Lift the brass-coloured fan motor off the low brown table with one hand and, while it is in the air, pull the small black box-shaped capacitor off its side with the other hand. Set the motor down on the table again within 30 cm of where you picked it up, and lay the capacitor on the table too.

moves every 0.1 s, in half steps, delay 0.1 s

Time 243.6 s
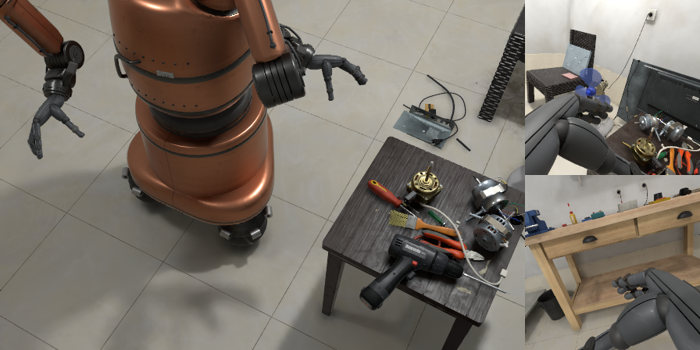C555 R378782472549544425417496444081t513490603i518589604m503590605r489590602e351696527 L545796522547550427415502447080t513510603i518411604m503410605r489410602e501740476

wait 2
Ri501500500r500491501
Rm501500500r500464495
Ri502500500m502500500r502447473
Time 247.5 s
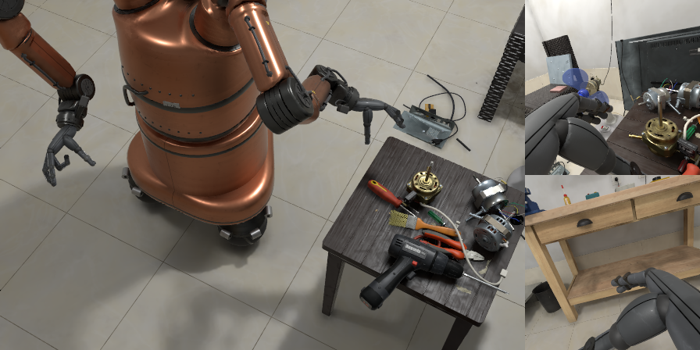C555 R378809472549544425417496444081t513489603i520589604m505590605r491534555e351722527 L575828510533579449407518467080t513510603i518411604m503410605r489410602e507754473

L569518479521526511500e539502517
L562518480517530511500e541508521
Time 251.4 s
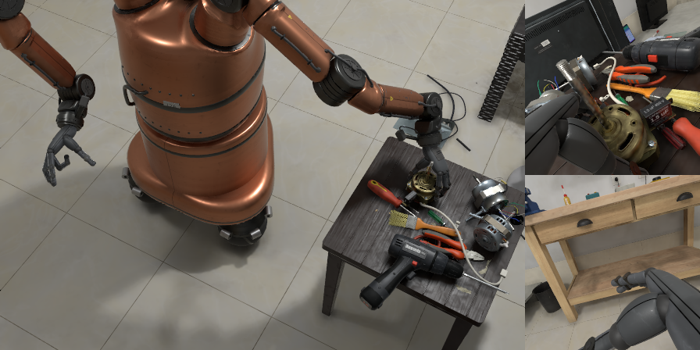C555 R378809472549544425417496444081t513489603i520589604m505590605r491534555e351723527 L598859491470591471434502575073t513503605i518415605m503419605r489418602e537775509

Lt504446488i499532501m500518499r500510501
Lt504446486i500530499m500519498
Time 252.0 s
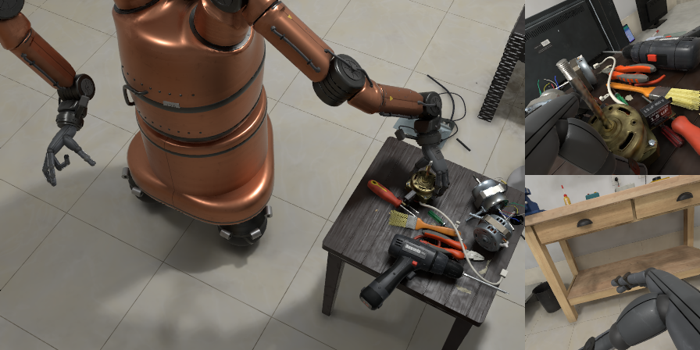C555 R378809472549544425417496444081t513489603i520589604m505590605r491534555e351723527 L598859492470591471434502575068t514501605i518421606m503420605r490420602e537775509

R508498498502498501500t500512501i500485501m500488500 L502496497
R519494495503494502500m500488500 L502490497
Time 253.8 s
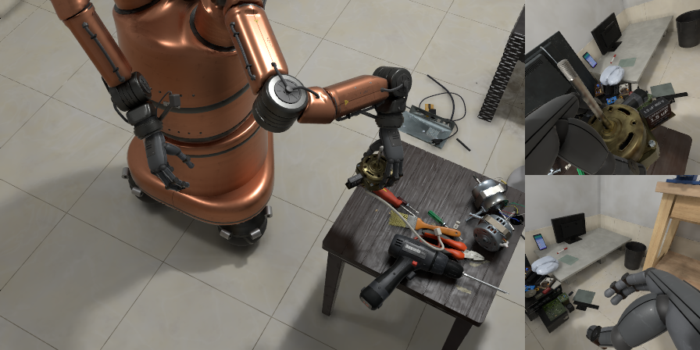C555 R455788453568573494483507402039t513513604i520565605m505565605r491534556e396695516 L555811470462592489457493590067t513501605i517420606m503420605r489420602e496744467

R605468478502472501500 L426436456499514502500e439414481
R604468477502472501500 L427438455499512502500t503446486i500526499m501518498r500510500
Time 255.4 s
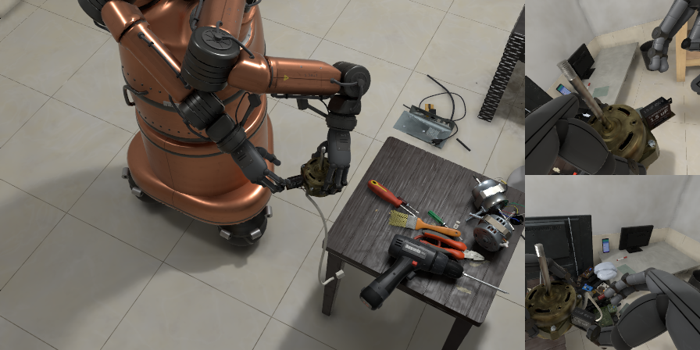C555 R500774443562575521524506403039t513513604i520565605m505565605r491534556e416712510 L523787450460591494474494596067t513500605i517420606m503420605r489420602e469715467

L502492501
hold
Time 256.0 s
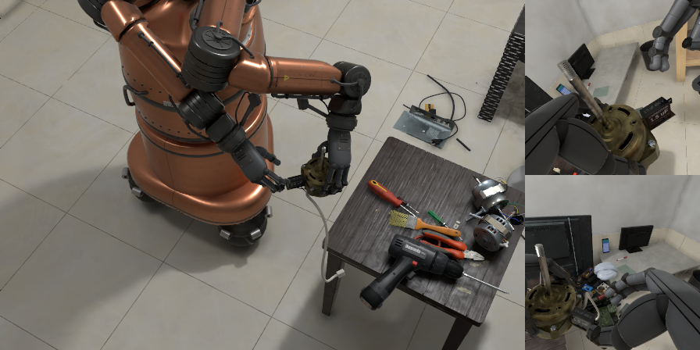C555 R500774443562575521524506403039t513513604i520565605m505565605r491534556e416712510 L524787450460591494474494596067t513500605i517420606m503420605r489420602e469715467

hold
hold
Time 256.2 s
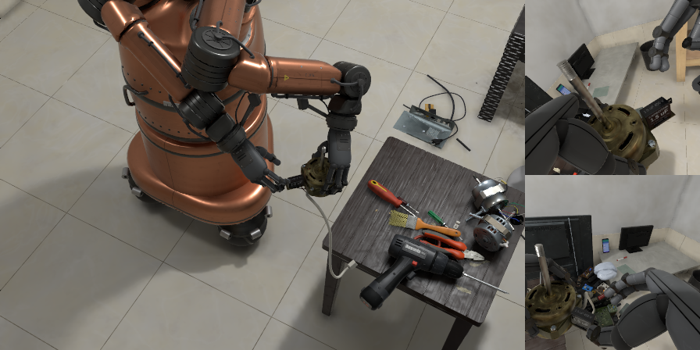C555 R500774443562575521524506403039t513513604i520565605m505565605r491534556e416712510 L524787450460591494474494596067t513500605i517420606m503420605r489420602e469715467

R505506503500498500500t500502500
R511516505499496502500t501514498i500494499m500494499r500500499
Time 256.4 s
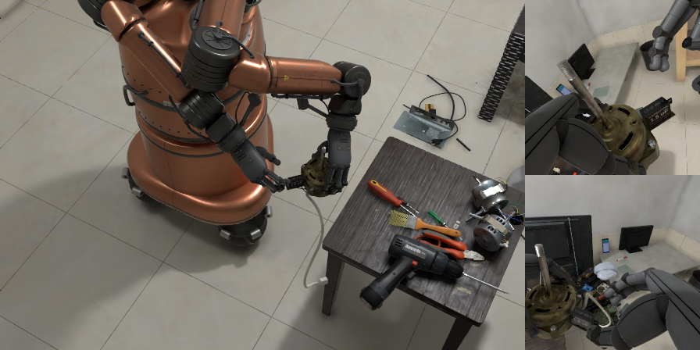C555 R500774443562575521524506403039t513513604i520565605m505565605r491534556e416712510 L524787450460591494474494596067t513500605i517420606m503420605r489420602e469715467

R520528505499496502500t500504500i500496500m500496500
R526534507499496502500t501512498i500494500m500494499r500500499
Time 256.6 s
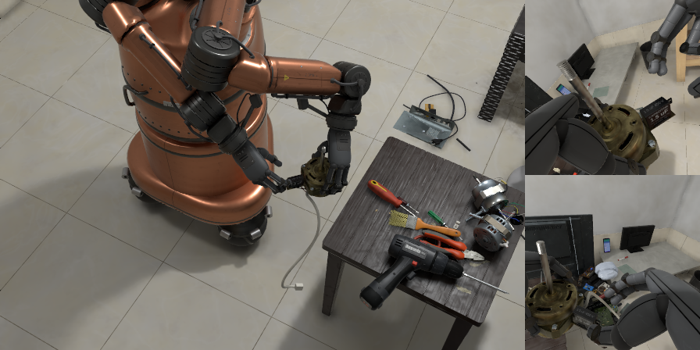C555 R502776443561576522526506404030t513520604i520562605m505563604r491534555e418715510 L523787450460591494474494596067t513500605i517420606m503420605r489420602e469715467

R525534509t499501501i500497501m500497501r500500501 Lt502446487r501510500
R521528508500498500500i500496501m500496501r500500501
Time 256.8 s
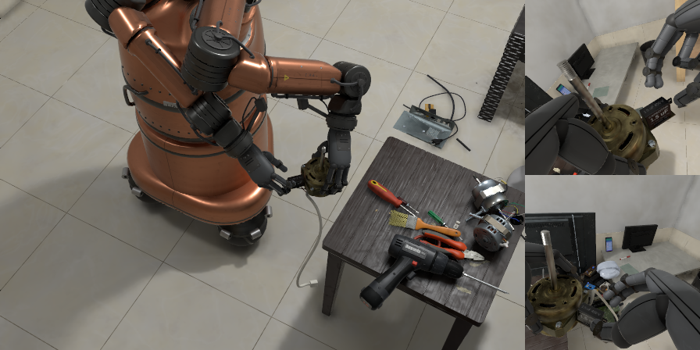C555 R505780444561576522527507404024t513524603i520560605m505560604r491534555e421718510 L524787450460591494474494596067t513500605i517420606m503420605r489420602e469715467

R515520507t499500501i500496500m500497501
R509512505t500503501i500494500m500495500
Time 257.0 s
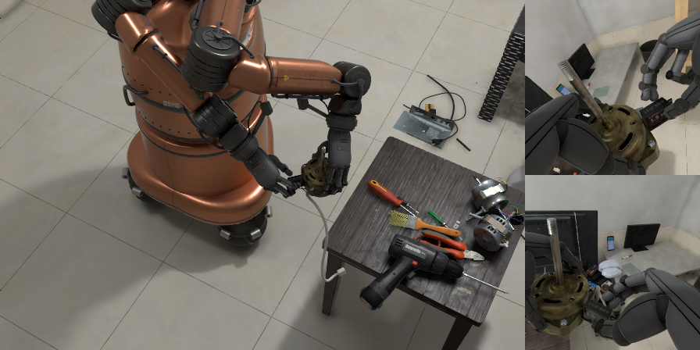C555 R507784445561576523528507404023t512523604i520558606m505558605r491534556e423720510 L524787450460591494474494596067t512500605i517420606m503420605r489420602e469715467

Rt500504500i500494500m500495500
Rt500504500i500495500m500495500
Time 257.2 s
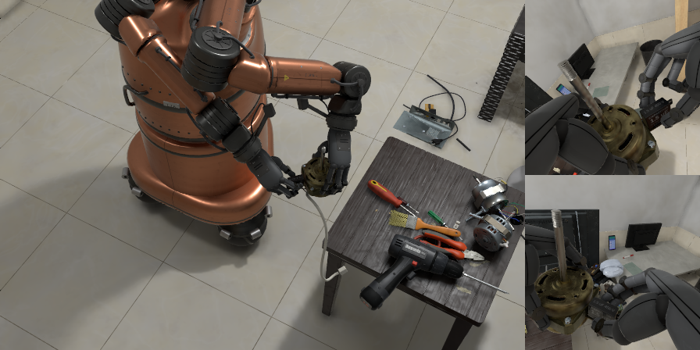C555 R508784445561576523528507404018t513525605i520554606m505555605r491534556e423721510 L524787450460591494474494596067t512500605i517420606m503420605r489419602e469715467

Rt500505500i500494500m500495500
Rm500495500
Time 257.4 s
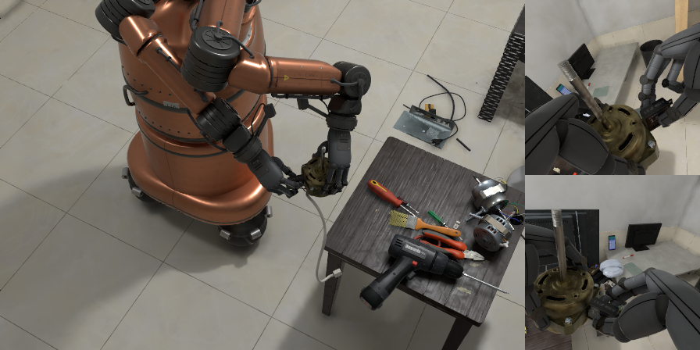C555 R508784445561576523528507404013t513527605i520552606m505552605r491534556e423721510 L524787450460591494474494596067t512500605i517420606m503420605r489419602e469715467

Rt500505499i499496499m500497499
Rt503524489i498487494m499489494r500500498
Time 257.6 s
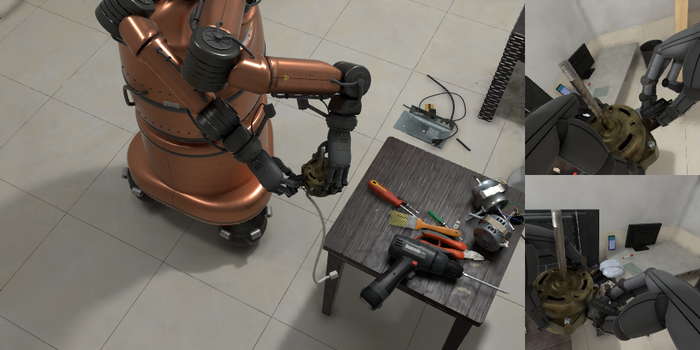C555 R508784445561576523528507404011t513527605i520551606m505551606r491534556e423721510 L524787450460591495474494596067t511500605i518420606m503420605r489419602e469715467

Rt506539476i496479490m499482489
Rt508544468i495476487m499478486r500500497
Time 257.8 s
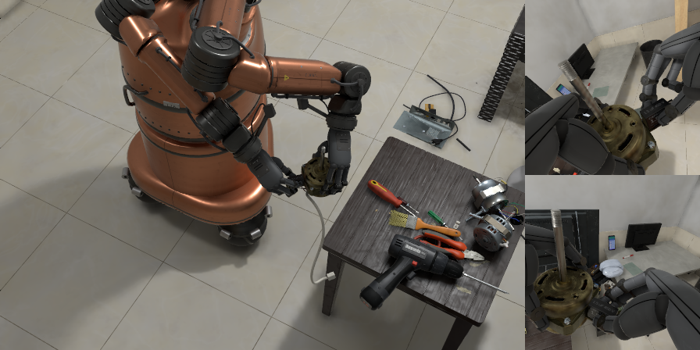C555 R508784445561576523528507404009t513528605i520550605m505550605r491534555e423721510 L523787450460591495474494596067t511500605i518420606m503420605r489419602e469715467

Rt507543469 Lt505447487i499526500r501511501
Ri495475487m499477485r500500498
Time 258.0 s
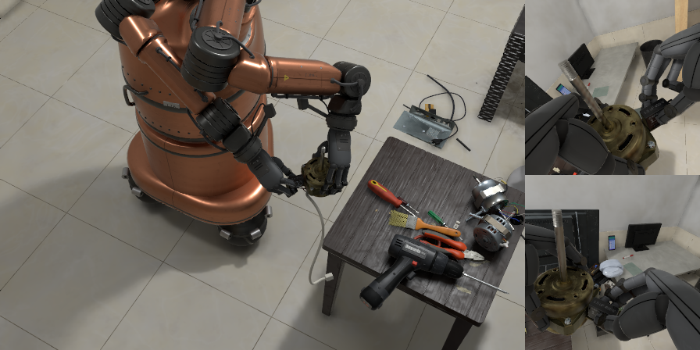C555 R508785445561576523528506404008t513529604i521549605m505550605r491534553e423721510 L523787450460591495474494596067t511500605i517420606m503420605r489419602e469715467

Rr500500498
Rm499476485r500500498
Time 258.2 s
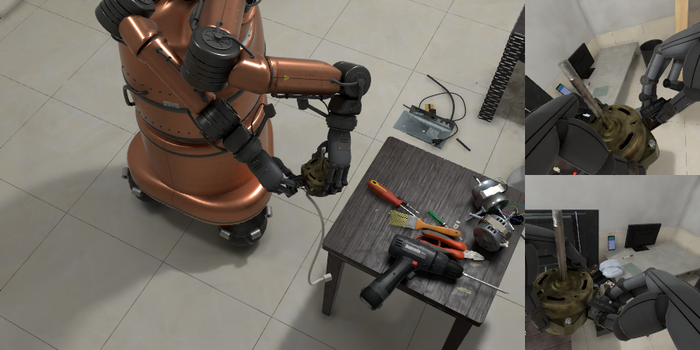C555 R508784445561576522528506404008t513530604i520550606m505551605r491534552e423721510 L523787450460591495474494596068t513500605i517420606m503420605r489420602e469715467

hold
Ri495474486r500500498
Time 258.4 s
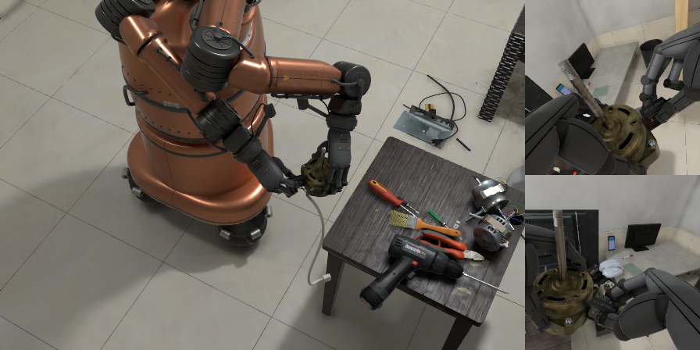C555 R508784445561576522528506404008t512530604i519550606m505551605r491534551e423721510 L524787450460591495474494596068t513500605i517420606m503420605r489420602e469715467

hold
hold
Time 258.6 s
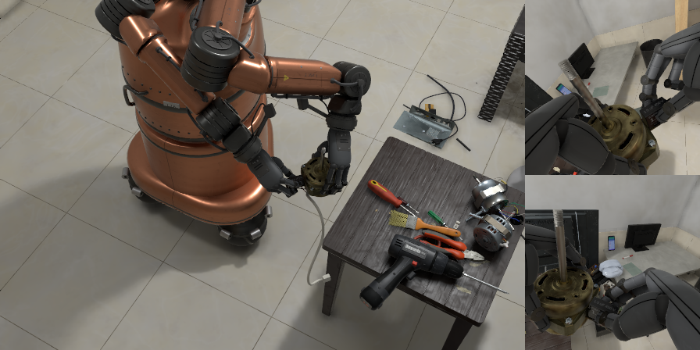C555 R508784445561576522528506404008t512530604i521550606m505551605r492534549e423721510 L524787450460591495474494596068t513500605i517420606m503420605r489420602e469715467

Rr500501498
hold
L500494500
Lt502446487r501509500
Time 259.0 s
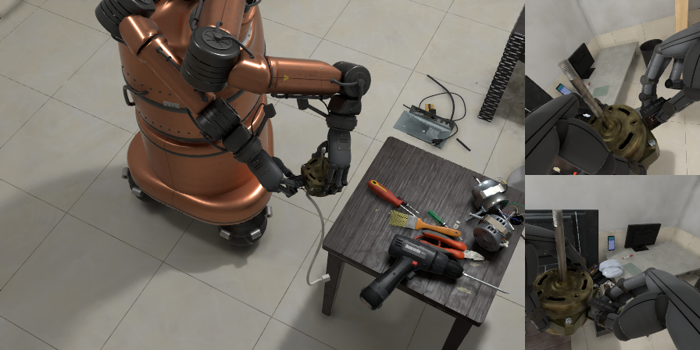C555 R508784445561576522527506404008t512530604i521550606m505551605r491535548e423721510 L523787450460591495473494596068t513500605i517420606m503420605r489420602e469715467

R501496503t508542470r500501499 L502496501
R501494503 L502500501
R501492503 L501502503
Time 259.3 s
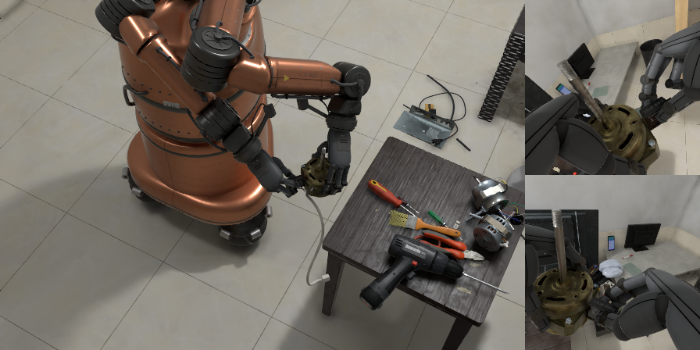C555 R508784445561576522527506404008t513530604i521550606m505551605r491535547e423721510 L524787450460591495474494596068t513500605i517420606m503420605r489420602e469715467

R499490502 L499502502
R499486502 L499504502
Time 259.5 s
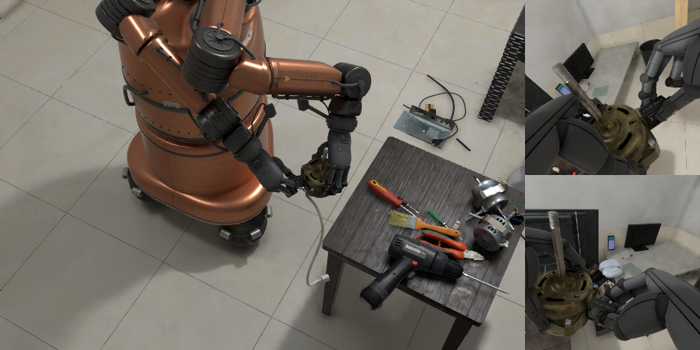C555 R508784445560577522528506404008t513530604i521550606m505551605r491536547e423720510 L524788450460591495474494596068t513500605i517420606m503420605r489420602e470716467

R500484500 L500506500
R502482501 L500510500
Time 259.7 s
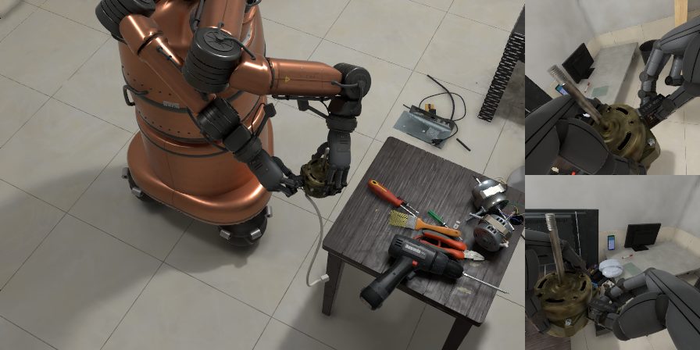C555 R508784445560577522528506404008t513530604i521550606m505551605r491536547e423720510 L523788450459591495474494596068t513501605i517420606m503420605r489420602e470716466

R502482501 L502512501
R499490502 L501506503
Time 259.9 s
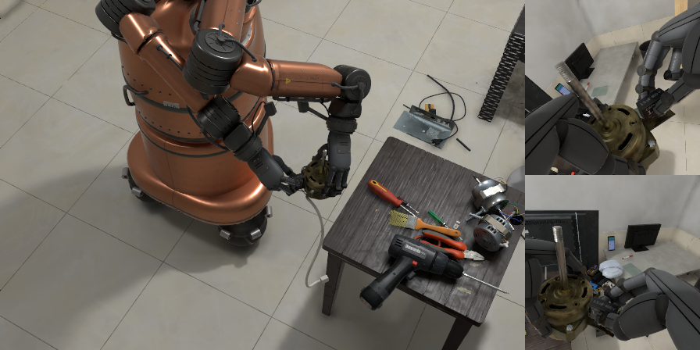C555 R508782445560576523528506404007t513530604i521550606m505550605r491536547e423719510 L523791450459591495474494596068t512500605i517420606m503420605r489420602e470717466

R499490502 L501502503e504496500
R499492502 L499500502e506490501
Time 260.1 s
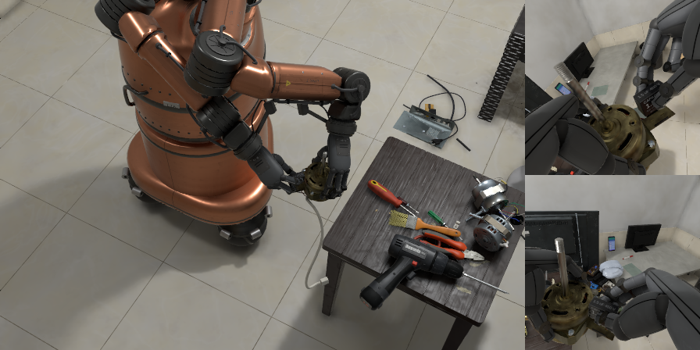C555 R508781445561576523528507404007t513530604i521550606m505550605r491536547e423718510 L524792450460591495474494596068t512500605i517420606m503420605r489420602e471717466

R500494500 L499498502e508482503
L501496503e508486503
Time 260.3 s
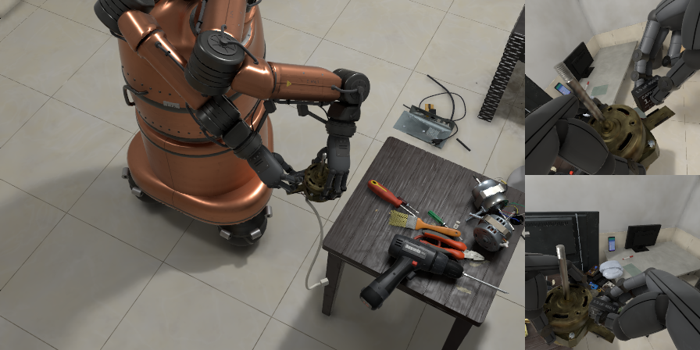C555 R508781445561576523528507404007t513530604i521550606m505550605r491536547e423718510 L523792450460591494474494596068t512500605i517420606m503420605r489420602e471716466

R499498502 Le503490502
hold
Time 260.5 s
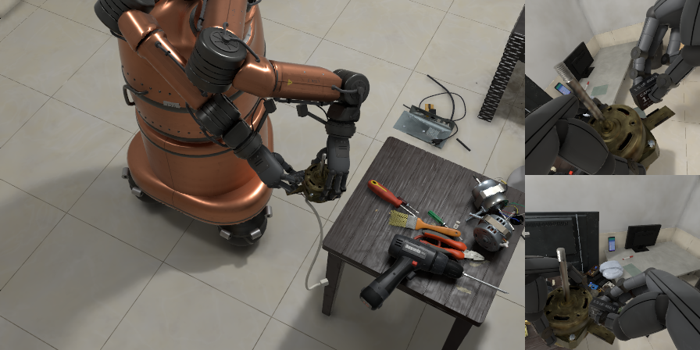C555 R508781445561576523528507404007t513530604i521550606m505550605r491536547e423718510 L523793450460591494474494596068t512500605i517420606m503420605r489420602e472715466

hold
hold
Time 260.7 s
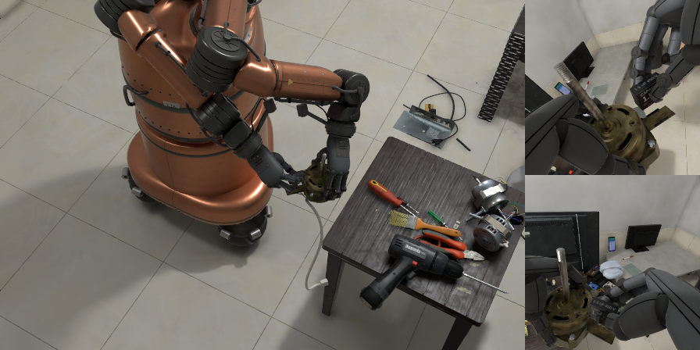C555 R508781445561576523528507404007t513530604i521550606m505550605r491536547e423718510 L523793450460591494474494596068t512500605i517420606m503420605r489420602e472715466

hold
hold
L501492503i501525500m501519499r500510501
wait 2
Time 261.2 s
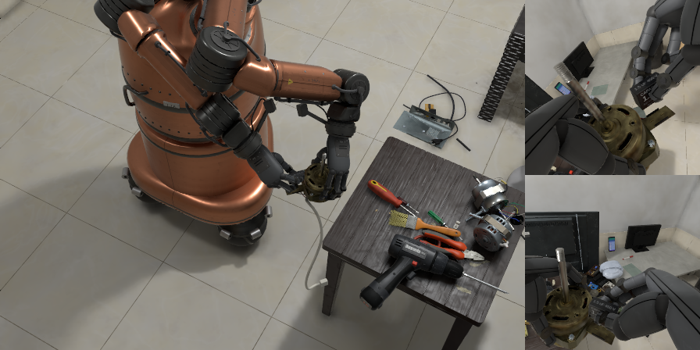C555 R508781445561576523528507404007t513530604i521550606m505550605r491536547e423718510 L523793450460591494474494596068t512500605i518420606m503420606r489420602e472715466

Ri494473485
hold
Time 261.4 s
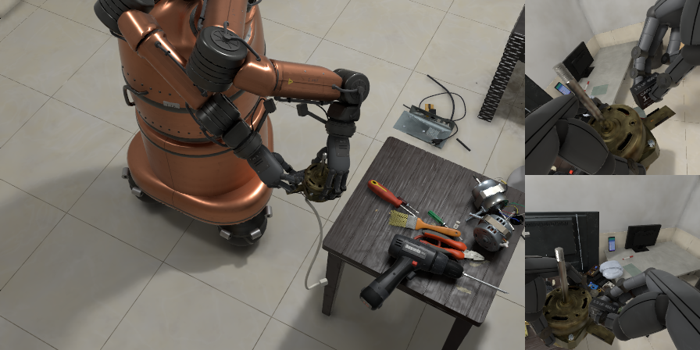C555 R508781445561576523528507404007t513530604i521550606m505550605r491536547e423718510 L523793450460591494474494596068t512500605i518420606m503420606r489420602e472715466

L502494504
L511500509
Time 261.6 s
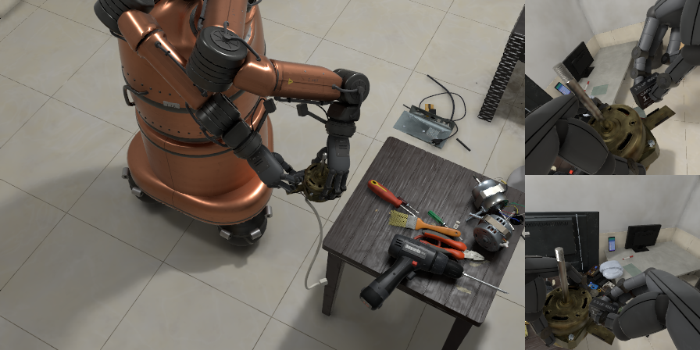C555 R508781445561576523528507404007t513530604i520550606m505550605r491536547e423718510 L524793450460591494474494596068t512500605i518420606m503420606r489420602e472715466

L524510517501496498500
L541522528501494498500
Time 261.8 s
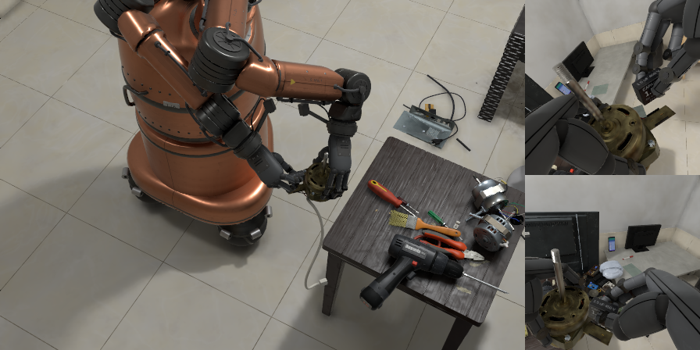C555 R508781445561576523528507404007t513530604i520550606m505550605r491536547e423718510 L526794452460592494473494596068t512500605i518420606m503420606r489420602e474716466

L554532538501492498500e554540493
L568540547501490498500e570548497
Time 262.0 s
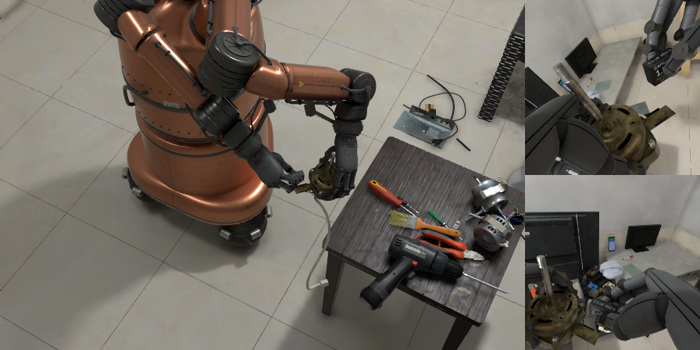C555 R508781445561576523528507404007t513530604i520550606m505550605r491536547e423718510 L532798456461592494470494595068t512500605i518420606m503420606r489420602e480720465

R501498503502500501500 L574546551501488498500e587528504
R502500504503500499500 L577546550501488498500e596522512
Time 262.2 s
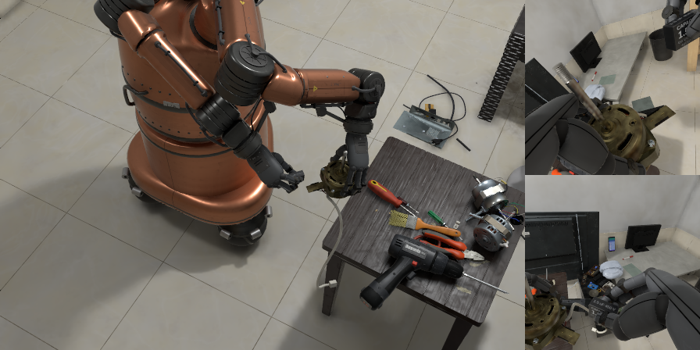C555 R508781445560576523528507404007t513530604i520550606m505550605r491536547e423718510 L540804461461592492466493594068t512500605i518420606m503420606r489419602e490724465

R505500508507502497500 L577546550499488497500
R507502511514504497500 L578548548499488497500e590530525
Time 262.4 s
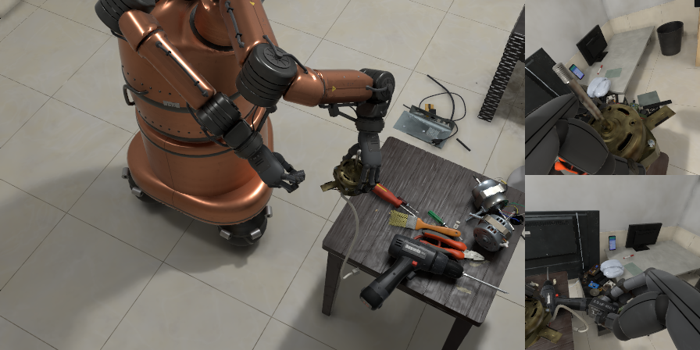C555 R509780445561575524527509404007t513530604i520550606m505550605r491536547e423718510 L548810466462592490462494592068t512500605i518420606m503420606r489419602e500728467

R510508518520504494500 L578550548499486497500e590532530
R514506523524506491500 L580546545498486496500
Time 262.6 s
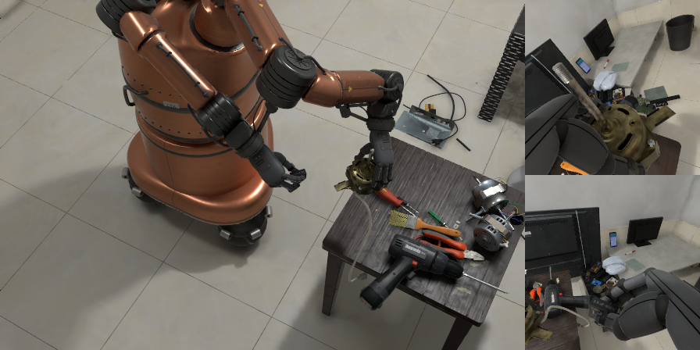C555 R510782447563572529526516405007t513530604i520550606m505550605r491536547e424720510 L557816471463592489457494590068t512500605i518420606m503420606r489420602e509732470

R516502524527508491500 L580544545496486495500
R518510528530508490500 L579550544498486496500
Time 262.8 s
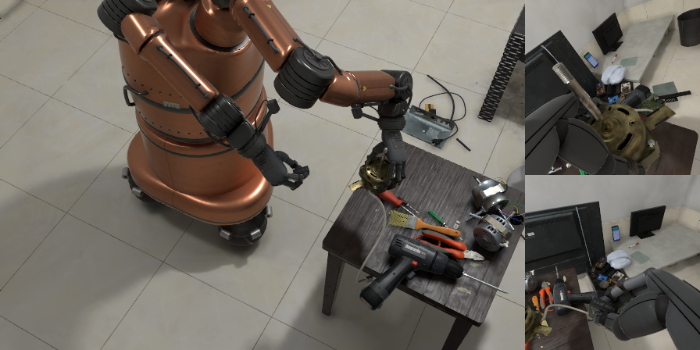C555 R512782450567566534524524406007t513530604i520550606m505550605r491536547e424721510 L565822476465593485453496588068t512500605i518420606m503420606r489420602e518737474

R519510526530508490500 L581550543495486497500
R516510527530508490500 L581550541495486497500e561560554
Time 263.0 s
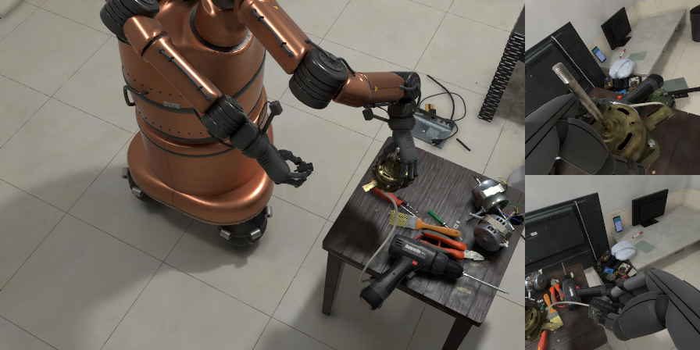C555 R514783453570560539522534408007t513530604i520550606m505550605r491536547e425723510 L574828480466593482448498585068t512500605i518420606m503420606r489420602e525743480

R516508527530508490500 L581550541495486497500
R515508526530508490500 L580550538493486496500
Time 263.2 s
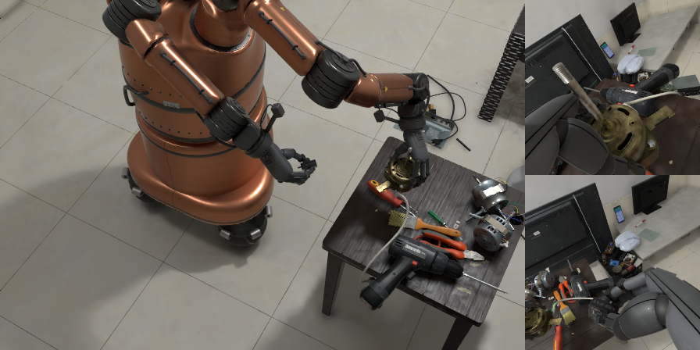C555 R517784456573552543521543412007t513530604i520550606m505550605r491536547e426725510 L583834484468592479444499583068t512500605i518420606m503420606r489419602e531750486

R516510527530508490500 L576552537493486496500
R518510528530508490500 L564556530495488497500
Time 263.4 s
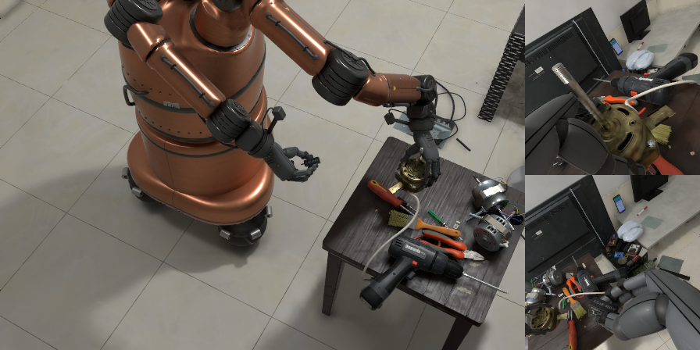C555 R519785459577545546520552417007t513530604i520550606m505550605r491536547e426727510 L591841488470592475440502580068t512500605i518420606m503420606r489419603e537755494

R516508527530508490500t507541471 L547558522495490497500
R516510527530508490500 L528558512497494498500
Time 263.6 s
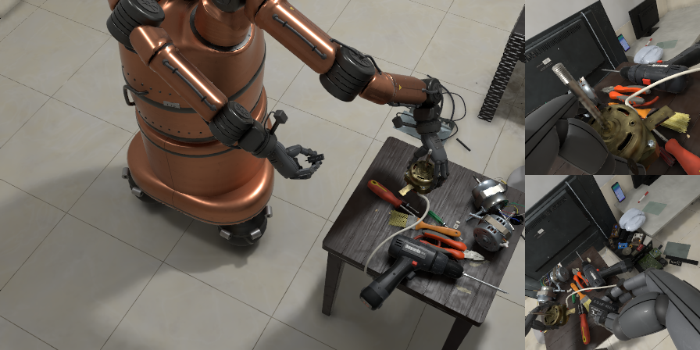C555 R521786462580536548520560423007t513530604i520550606m505550605r491536547e427729510 L597848491472592472437504578068t512500605i518420606m503420606r489419603e540761501

R515508526527508491500 L515550507
R512506522523506493500 L504538500
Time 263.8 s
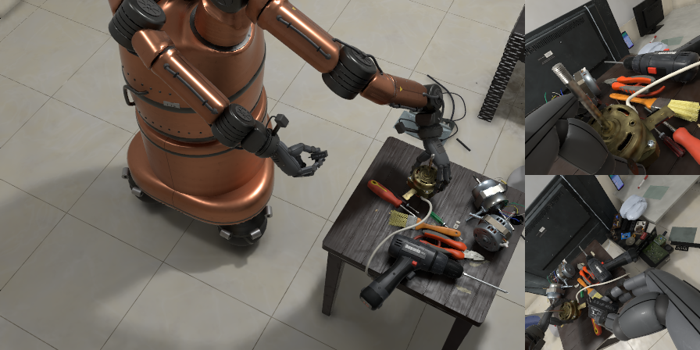C555 R523787464582528549519567429007t513530604i520550606m505550605r491536547e427731510 L598854491472592471436505577068t512500605i518420606m503420606r489419603e541766507

R508504517518504494500 L502522501t504446487i499525500r501510500
R505502510509504496500 L500510500
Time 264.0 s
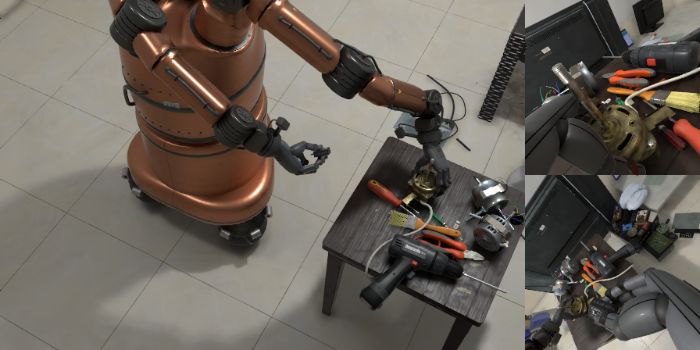C555 R524787466584523550520572433007t513530604i520550606m505550605r491536547e428732511 L598858491472592471436505577068t512500605i518420606m503420606r489419602e542769509

R503502507506502499500 L500506500t502468497i499514501m500511499r501505500
Lt499497500i500501500m500501500r500501500
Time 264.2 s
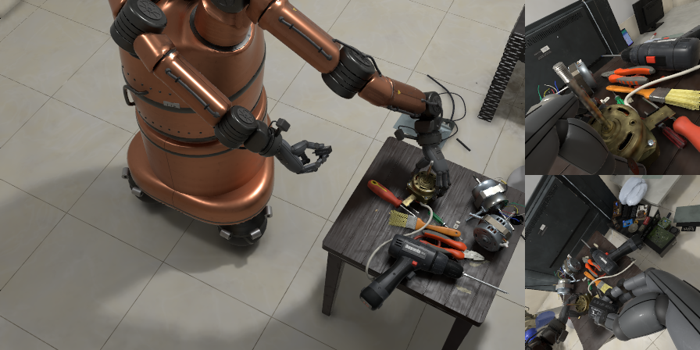C555 R524787467584522549520573434007t513530604i520550606m505550605r491536547e428732511 L599858491473592471436505577068t513500605i517420606m503420606r489420602e542769510

Lt499502500i501498500m500498500r500498500
Lt498504500i501497500m500496500r500496500
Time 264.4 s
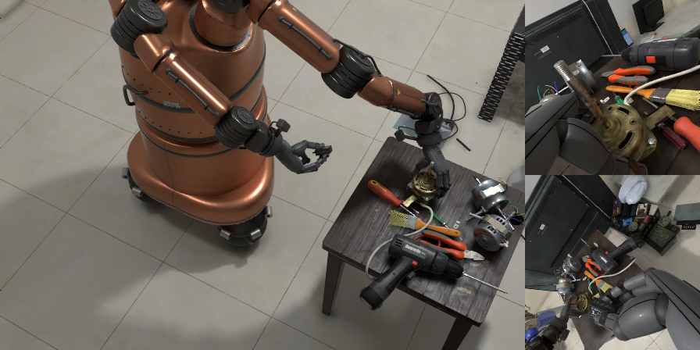C555 R524788467584521549520573435007t513530604i520550606m505550605r491536547e428732511 L599858491472592471436505577072t513503604i518418605m503419606r489419602e542769510

L498502503t499507499i500494499m500492500r500494500
Lt500507499i500495499m500493500r500493500
